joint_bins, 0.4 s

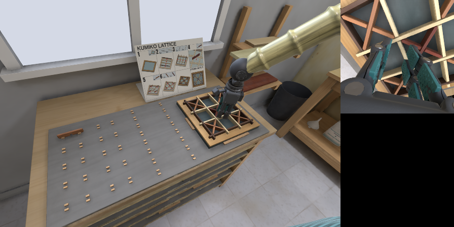R joints 155 43 -2 127 -68 -42 -6, 547 -413 92, 0 -1 -100, 69 -73 1, 30. Torso joints 652. Base. Camera 268 131 621, 54 -43 -72, -56 -83 8

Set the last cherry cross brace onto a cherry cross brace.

93 99 176 118 139 131 137 69 128 128 128 128
